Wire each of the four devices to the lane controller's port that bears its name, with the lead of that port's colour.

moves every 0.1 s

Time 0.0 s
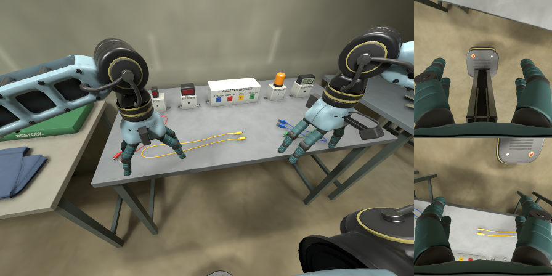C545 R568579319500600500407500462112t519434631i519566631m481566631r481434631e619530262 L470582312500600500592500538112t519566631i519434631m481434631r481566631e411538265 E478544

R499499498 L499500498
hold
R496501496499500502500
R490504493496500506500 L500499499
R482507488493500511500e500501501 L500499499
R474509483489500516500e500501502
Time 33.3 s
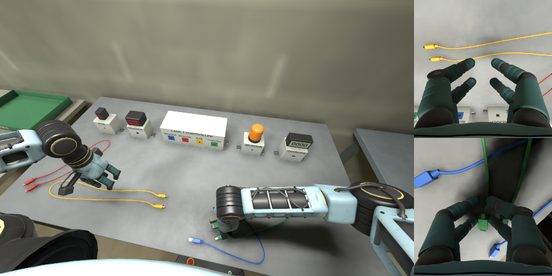C551 R519659280503600501527500404010t519487631i519513631m481516631r481484631e593591273 L420628305500600500402500520024t519520631i519480631m481480631r481520631e379545247 E512550

Rt500506500i500495500m500501500r500501500
R501503499t500505500i500495500
Rt500505500
Rt500505500i500495500
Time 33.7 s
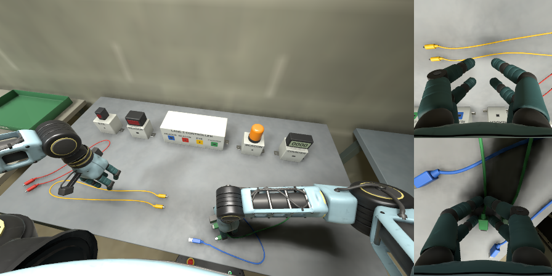C551 R519659280503600501527500404000t519493631i519509631m481517631r481485631e593591273 L420628305500600500402500520024t519520631i519480631m481480631r481520631e379545247 E512550

Rt500505500i500495500
Rt500506500i500494500
Ri500493499
Ri500492499
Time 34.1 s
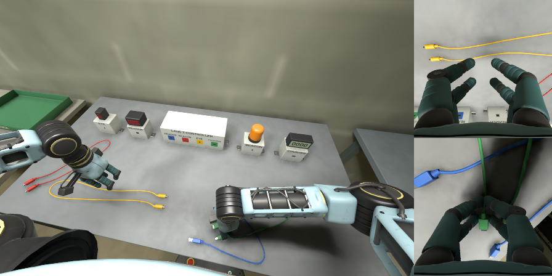C551 R519659280504600501527500404000t519496633i519508633m481517631r481485631e593591273 L420628305500600500402500520024t519520631i519480631m481480631r481520631e379545247 E512550

Rt500517490i500475486m500478490r500523489
Rt500530478i500459466m500459473r500541472
Rt500538466i500451446m500451456r500548455
Rt500537468i500451447
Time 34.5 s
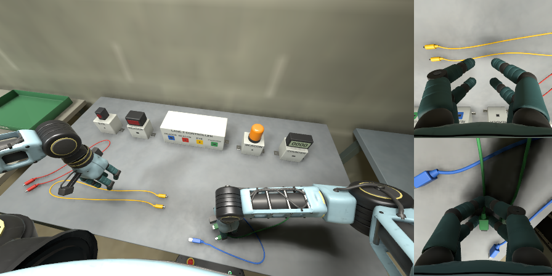C551 R520659280504600501527500404000t519498631i519507632m481514630r481488630e592591273 L420628305500600500402500520024t519520631i519480631m481480631r481520631e379545247 E512550

Rt500525481i500460466m500452457
Rt500496497i500492493
Rt500482500i500509499
Ri500510499
Ri500513501
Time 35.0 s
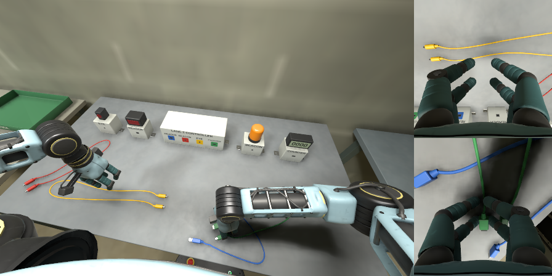C551 R519659280504600501527500404010t519484631i519511630m481514630r481488630e592591273 L420628305500600500402500520024t519520631i519480631m481480631r481520631e379545247 E512550

hold
hold
hold
hold
hold
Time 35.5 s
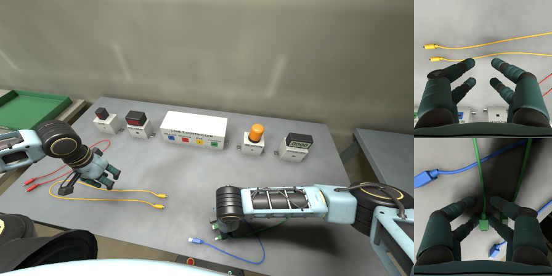C551 R519659280504600501527500404023t519480631i519519631m481514630r481488630e593591273 L420628305500600500402500520024t519520631i519480631m481480631r481520631e379545247 E512550

R507492502500512500500
R515483506500524501500
R530476513500538502500
R545474520501548503500
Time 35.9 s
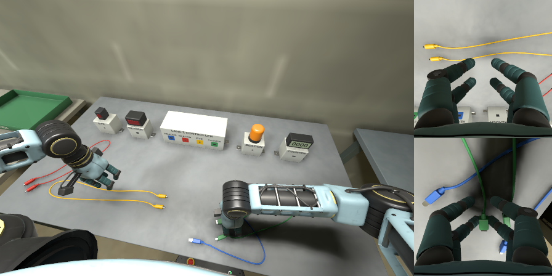C551 R524654282502600500502500400023t519480631i519519631m481514630r481488630e597590271 L420628305500600500402500520024t519520631i519480631m481480631r481520631e379545246 E512550

R559477527501553503500
R568480531502556503500
R574484535502556503500e547477462
R577488537502557503500
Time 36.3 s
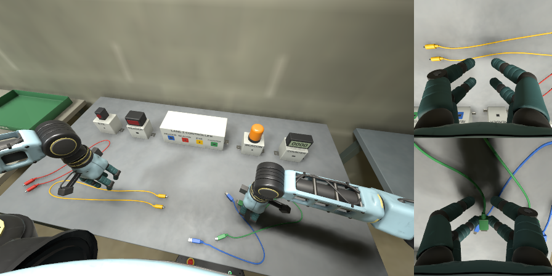C551 R544648292499600501447500415023t519480631i519519631m481514630r481488630e611585261 L420628305500600500402500520024t519520631i519480631m481480631r481520631e379545246 E512550

R580491539503556502500
R580494540503555502500
R580496541504554501500
R580499542504554501500
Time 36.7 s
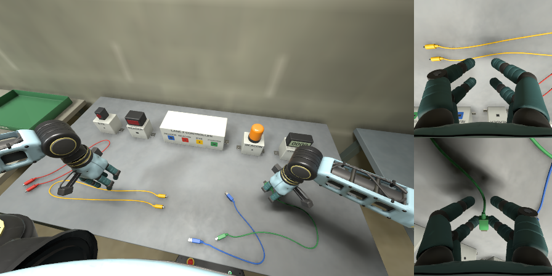C551 R568646305498600504409500459023t519480631i519519631m481514630r481488630e621579250 L420628305500600500402500520024t519520631i519480631m481480631r481520631e379545246 E512550

R579502544504554500500
R576505545504552500500
R564509543503542499500
R550511539502530499500
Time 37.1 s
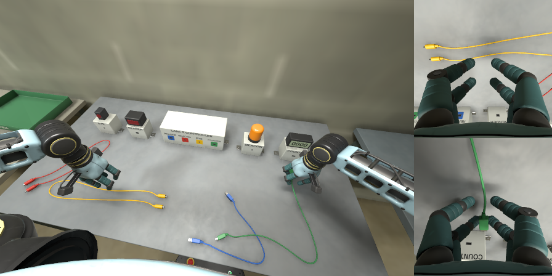C551 R588648317501600507400500506023t519480631i519519631m481514630r481488630e623577247 L420628305500600500402500520024t519520631i519480631m481480631r481520631e379545246 E512550

R531510527502517499500
hold
hold
hold
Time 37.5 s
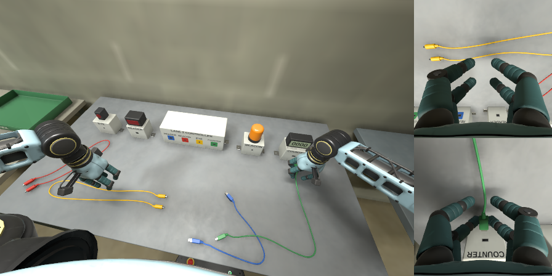C551 R596650324502600508402501521023t519480631i519519631m481514630r481488630e621578249 L420628305500600500402500520024t519520631i519480631m481480631r481520631e379545246 E512550

hold
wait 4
R499500499
hold
hold
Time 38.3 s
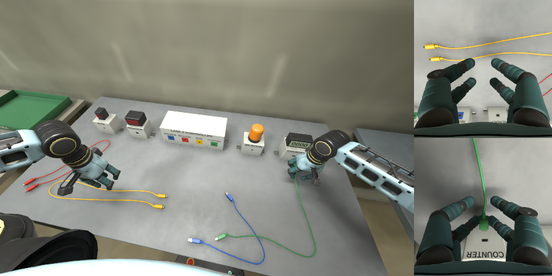C551 R595650324503600509402501520023t519480631i519519631m481514630r481488630e621578250 L420628305500600500402500520024t519520631i519480631m481480631r481520631e379545246 E512550

hold
R502498509500499498500
R503498518501498497500
R504498523
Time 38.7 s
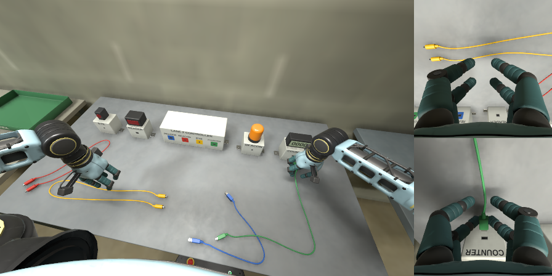C551 R596650326504600509402502520023t519480631i519519631m481514630r481488630e620579252 L420628305500600500402500520024t519520631i519480631m481480631r481520631e379545246 E512550

R503499521e491499516
R503501515
R503501509
R501501505
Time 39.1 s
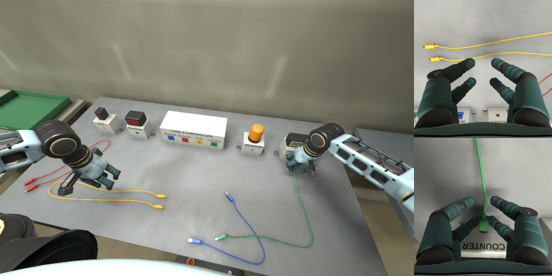C551 R597651332505599509402503519023t519480631i519519631m481514630r481488630e618579256 L420628305500600500402500520024t519520631i519480631m481480631r481520631e379545246 E512550

R500501502
R500501501
R502501501
hold
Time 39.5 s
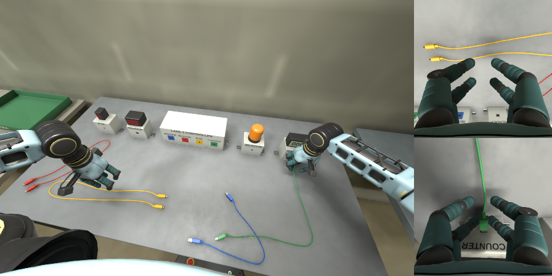C551 R597651333505599510402503519023t519480631i519519631m481514630r481488630e617579257 L420628305500600500402500520024t519520631i519480631m481480631r481520631e379545246 E512550

R501501501
R500500501
R500499502
R501498503
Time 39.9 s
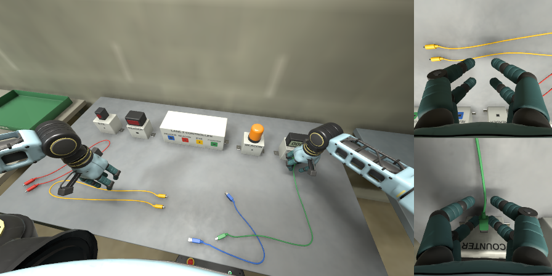C551 R597651333505599510402503519023t519480631i519519631m481514630r481488630e617579257 L420628305500600500402500520024t519520631i519480631m481480631r481520631e379545247 E512550

R501499504
R501499504
R501499505
R502499506
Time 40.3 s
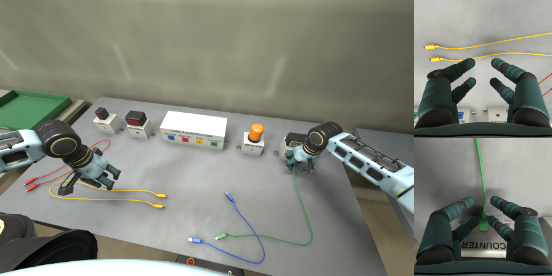C551 R597651334505599509402503518023t519480631i519519631m481514630r481488630e616579258 L420628305500600500402500520024t519520631i519480631m481480631r481520631e379545247 E512550

R502499506
R502499507
R501499507
R502499508
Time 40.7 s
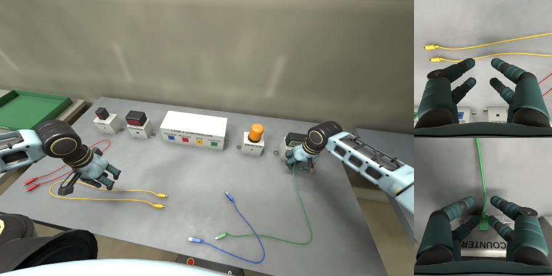C551 R597651335505599509402504518023t519480631i519519631m481514630r481488630e616579259 L420628305500600500402500520024t519520631i519480631m481480631r481520631e379546248 E512550

R502499509
R502499510
R502499510
R502499511
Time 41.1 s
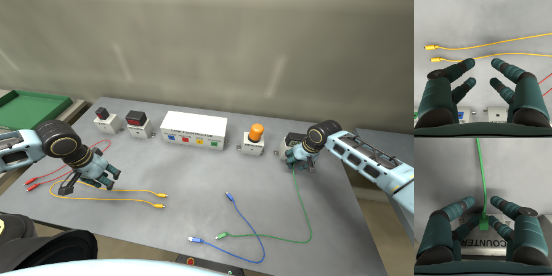C551 R598651336505599509402504518023t519480631i519519631m481514630r481488630e615580260 L420628305500600500402500520024t519520631i519480631m481480631r481520631e379546248 E512550

R502500509
hold
hold
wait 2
R501500502
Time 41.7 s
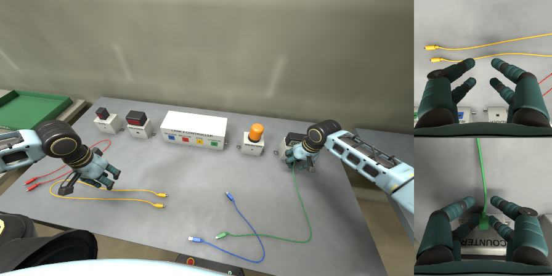C551 R598651337505599509402504518023t519480631i519519631m481514630r481488630e615580261 L420628306500600500402500520024t519520631i519480631m481480631r481520631e379546248 E512550

R500500497
R500500496
hold
hold
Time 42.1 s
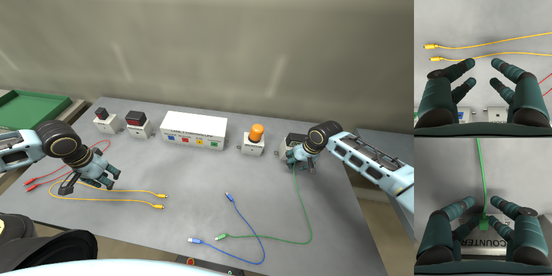C551 R597651335505599510402503519023t519480631i519519631m481514630r481488630e616579258 L420628305500600500402500520024t519520631i519480631m481480631r481520631e379545247 E512550

hold
hold
hold
Rm500460471r500539470 L509501500500488502500
Rm500484493r500516493 L520502502500476503500
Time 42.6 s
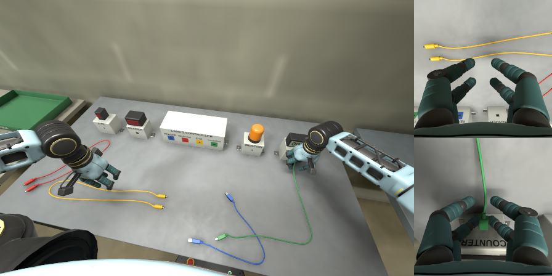C551 R597651335505599510402503519023t519480631i519519631m481514630r481488630e616579258 L420628305500600500402500518024t519520631i519480631m481480631r481520631e379545246 E512550

R500500499t500499500i500501500m500501500r500499500 L542505505500463505500
Rt500501500m500501500r500499500 L563507506499456506500
R500499499t500501500 L582509500498453506500
R500496497 L593509491498453506500
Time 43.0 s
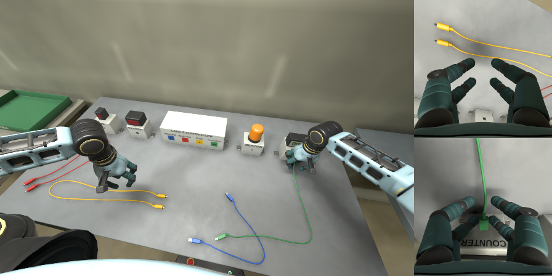C551 R597651335505599510402503519023t519481631i519520631m481517631r481486631e616579258 L436630307495600497403494477024t519520631i519480631m481480631r481520631e381555263 E512550

R501484486 L597510477497455506500
R502471472i500499500 L595510463497457505500e555556574
R506461451499500500500m500498499r500502499 L588511451497458504500e560552561
R509458434498500501500m500499499r500500499 L581511445497458503500e562548548
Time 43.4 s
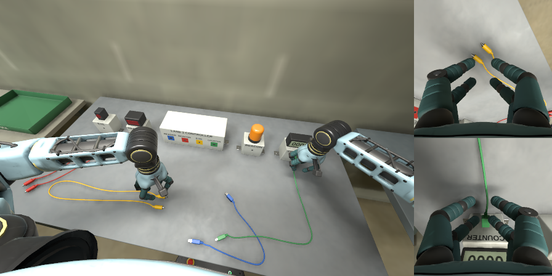C551 R597646330505599510402504519023t519481631i519520631m481517631r481486631e621576251 L461633300491599491420488441024t519520631i519480631m481480631r481520631e395573286 E512550

R513462421497500501500m500502500r500495500 L579513449496458502500e567547538
R515467415496500502500m500504501r500494501 L581514458495458502500
R517473412496501502500 L583516467494457501500
R518478410495501503500i500501500 L584518471494456500500
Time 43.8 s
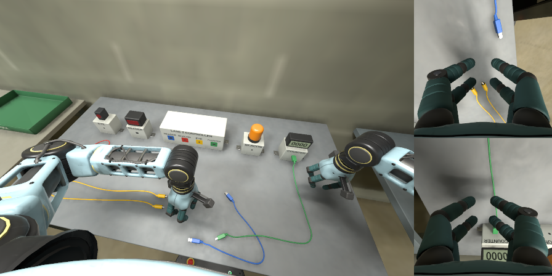C551 R602634305504600508402503519022t519481631i519519631m481518631r481482631e629566231 L489638285493598483458482411024t519520631i519480631m481480631r481520631e416587298 E512550

R519482409495501503500t500499500 L584521473494454499500
R519484410495500503500r500499500 L580523474493452498500
R516487419494500503500e486454429 L565524478494454498500
R513490432 L546524484494459497500
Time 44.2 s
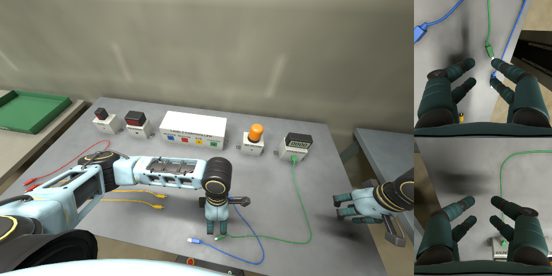C551 R608629278502600504402501519024t519480631i519520631m481519631r481481631e629551207 L513644277503597475504475403024t519520631i519480631m481480631r481520631e435599297 E512550

R508494455496501502500 L526518491496472497500
R504496475 L512511497498484498500
hold
R500499496
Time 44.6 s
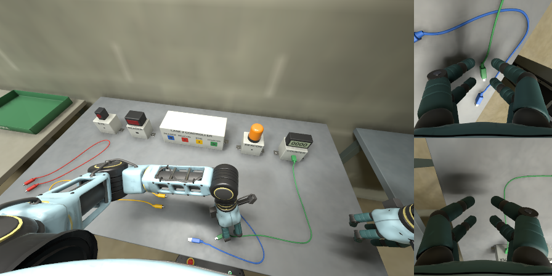C551 R610627268500600501402500520024t519480631i519520631m481519631r481481631e625544198 L520648275511596474526472408024t519520631i519480631m481480631r481520631e438603294 E512550

R500500498499500500500
hold
hold
R498499499
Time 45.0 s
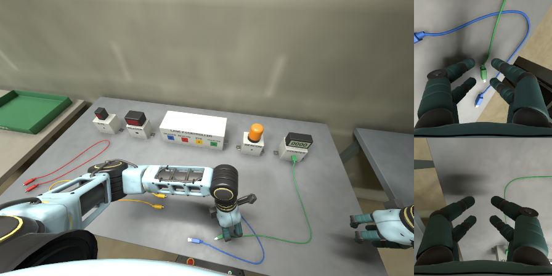C551 R610627267500600500402500520024t519480631i519520631m481519631r481481631e625544197 L520648275511596474527472408024t519520631i519480631m481480631r481520631e438603294 E512550

L498500499
L497501500
hold
hold
hold
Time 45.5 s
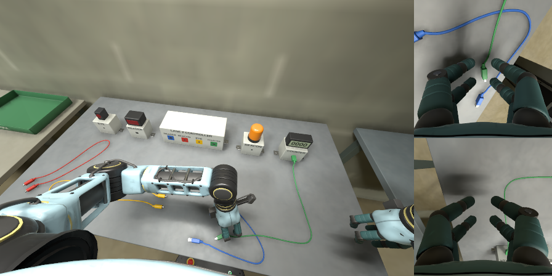C551 R610627267500600500402500520024t519480631i519520631m481519631r481481631e625544197 L520649275511596474527472408024t519520631i519480631m481480631r481520631e438603294 E512550

hold
L498507499499495499500m500501500r500499500
L497514500499491499500t500492497i500512496m500513496r500488496
L496518500499491499500t500497500i500503500m500503500r500497500
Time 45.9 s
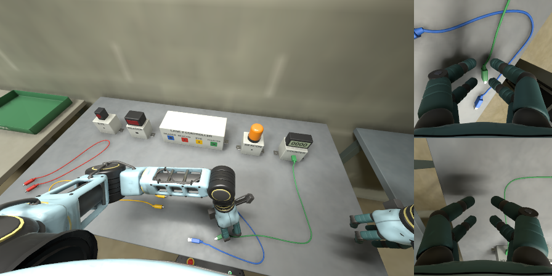C551 R610627267500600500402500520024t519480631i519520631m481519631r481481631e625544197 L520650275513596474530471409020t519518630i519482630m481483630r481517630e436604293 E512550

L497518500500494500500t500491497i500514495m500514495r500486495e495502496
L498516500499497499500t500501502i500497502m500496502r500503502
L499513499498499499500t500494498i500510497m500510497r500490497
L500509498t500504502i500494503m500493503r500507503
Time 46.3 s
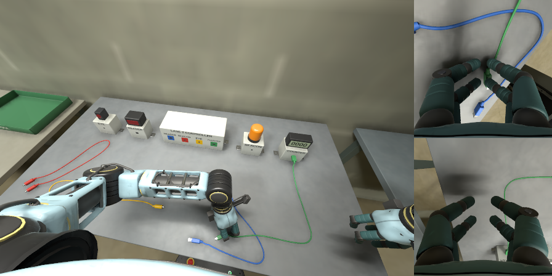C551 R610627267500600500402500520024t519480631i519520631m481519631r481481631e625545197 L520656276515595473535469411006t519512629i519490629m481491629r481510629e435605292 E512550

L501505495m500494502
L501505493r500508503
L502504490501500500500i500496501r500509504
L503504488503500501500r500511504
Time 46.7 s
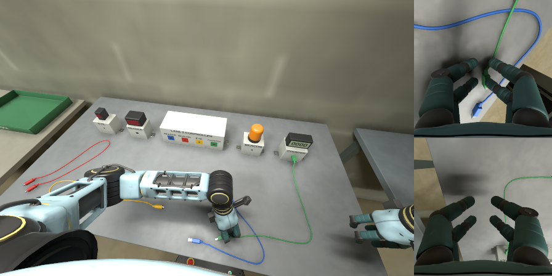C551 R610628267500600500402500520024t519480631i519520631m481519631r481481631e626545197 L520656274515595472535468412016t519517631i519484631m481484631r481511628e436605291 E512550

L503505487506500502500r500511505
L504503488510500503500r500506503
L503502490514500504500
L502502491516500505500r500498500
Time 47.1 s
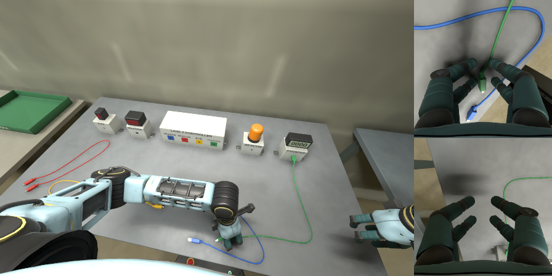C551 R610627267500600500402500520024t519480631i519520631m481519631r481481631e625544198 L521658271512597480536477409017t519517631i519483631m481484631r481522633e439606291 E512550

L502502492517500505500r500495498
L501503494516500505500
L501503496514500505500
L500503497510500504500
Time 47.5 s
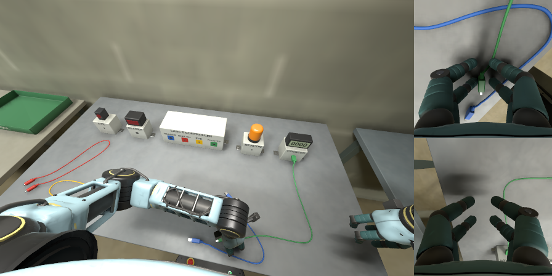C551 R610627267500600500402500520024t519480631i519520631m481519631r481481631e625544198 L522658270506600496536495407017t519517631i519483631m481484631r481518631e444607290 E512550

L499502499r500499500
Lm500499500
Lr500499500
hold
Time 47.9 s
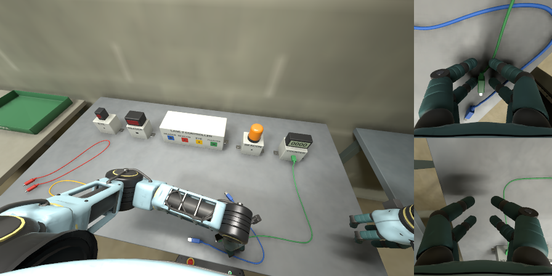C551 R610627267500600500402500520024t519480631i519520631m481519631r481481631e625545198 L522658270504600501536500407017t519517631i519483631m481483631r481518631e446607290 E512550

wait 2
Lr500498500
hold
L499499500499500499500
L498493500496500498500
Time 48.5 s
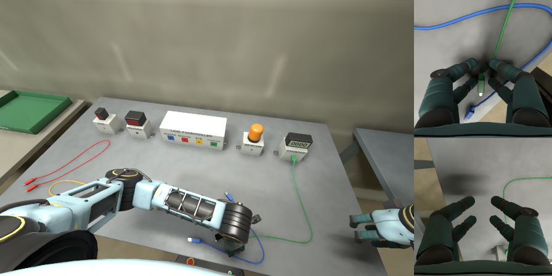C551 R610627267500600500402500520024t519480631i519520631m481519631r481481631e625545198 L522658270504600501536500407017t519517631i519483631m481483631r481517631e446607290 E512550

L498486502492500496500
L497478506486500494500
L496475510481500493500r500501500
L495477513481500493500
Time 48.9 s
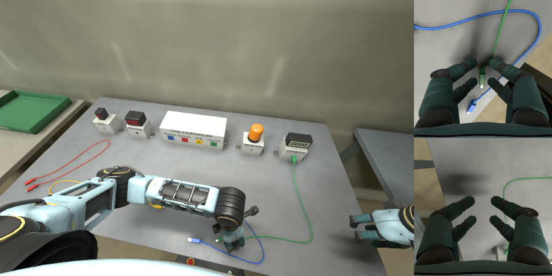C551 R610627267500600500402500520024t519480631i519520631m481519631r481481631e625544198 L521652271510599487536484408017t519517631i519483631m481483631r481516631e442606291 E512550

L495482513484500494500
L496489510490500495500
L498494505
Le497497503
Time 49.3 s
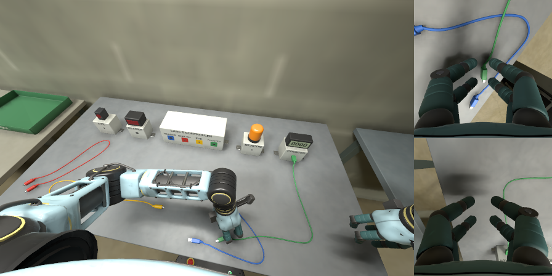C551 R610627267500600500402500520024t519480631i519520631m481519631r481481631e625544197 L521649274514596476535472411017t519517631i519483631m481483631r481517631e437605292 E512550

L499499500499500500500
hold
hold
L499500499
L499502499
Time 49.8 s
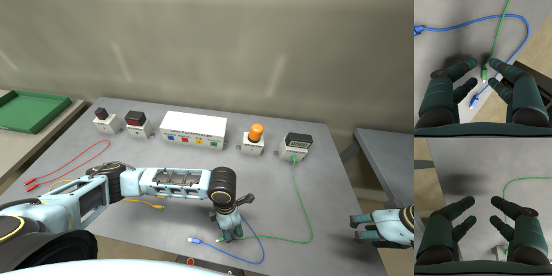C551 R610627267500600500402500520024t519480631i519520631m481519631r481481631e625544197 L521649274514596475535472411017t519517631i519483631m481483631r481517631e437604293 E512550

L498509498499502500500
L498516498499503499500
L498519498500503500500
L498518499
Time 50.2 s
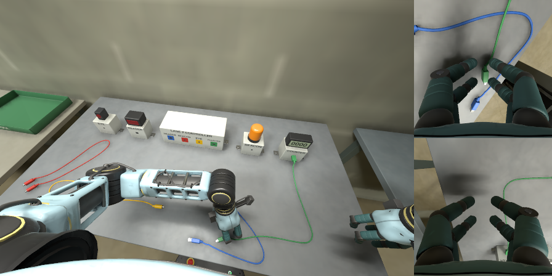C551 R610627267500600500402500520024t519480631i519520631m481519631r481481631e625544197 L520652274514596474533471410017t519517631i519483631m481483631r481517631e436605292 E512550

L499516499499501499500
L499512499498500499500
L500508497
L501504494
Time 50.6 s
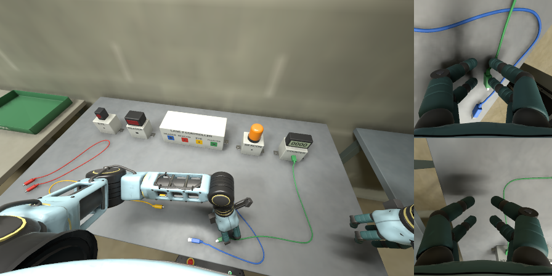C551 R610627267500600500402500520024t519480631i519520631m481519631r481481631e625544197 L520656274514595472532469410017t519517631i519483631m481483631r481517631e436606291 E512550

L501503492
L502503490501500500500
L502503489503500501500
L503503488507500502500
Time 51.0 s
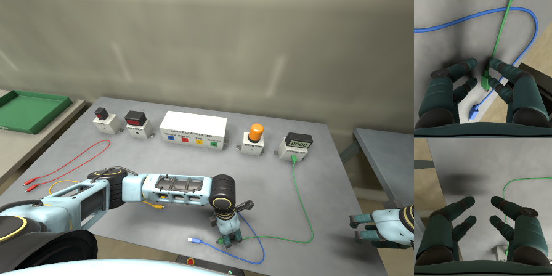C551 R610627267500600500402500520024t519480631i519520631m481519631r481481631e625544198 L521657271514595473532469410017t519517631i519483631m481483631r481518631e437607290 E512550

L502502489511500503500
L502502490514500504500
L502502492516500505500
L502502493517500505500
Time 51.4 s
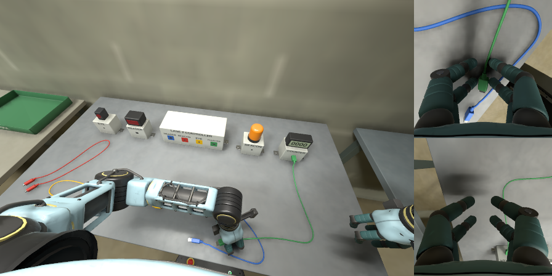C551 R610627267500600500402500520024t519480631i519520631m481519631r481481631e625544197 L522658269510598485533482407017t519517631i519483631m481483631r481518631e441608290 E512550

L501503495516500505500r500499500
L500503496514500505500
Lm500500501
hold
